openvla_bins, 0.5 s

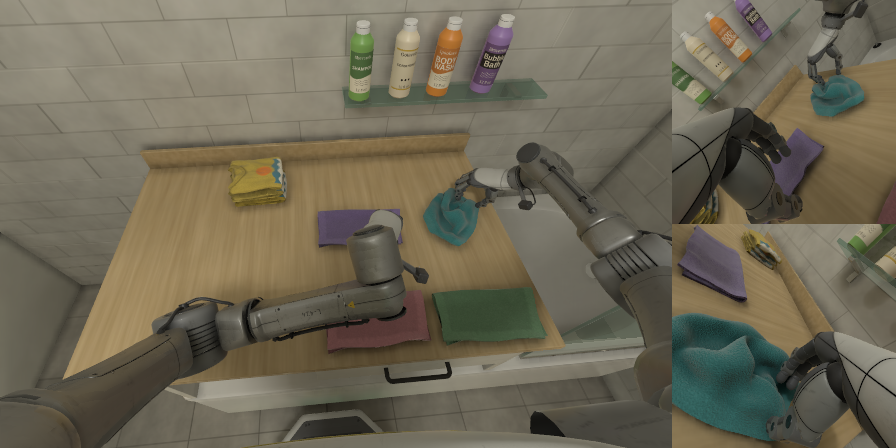R 409 -74 921, -3 46 89, -82 -52 25, 43, tips 14 21 134, 25 80 135, 6 80 135, -11 81 131. L 110 51 695, -1 45 89, -34 84 -43, 49, tips 13 -18 134, 25 -84 135, 7 -84 136, -11 -84 131. Base. Head -5 52. Camera 1589, 0 -60 -80

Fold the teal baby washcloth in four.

128 132 134 134 130 130 107 128 128 128 128 128 128 128 128 128 128 128 128 128 128 128 128 128 128 122 128 128 128 128 128 128 128 128 128 128 128 128 128 128 128 128 128
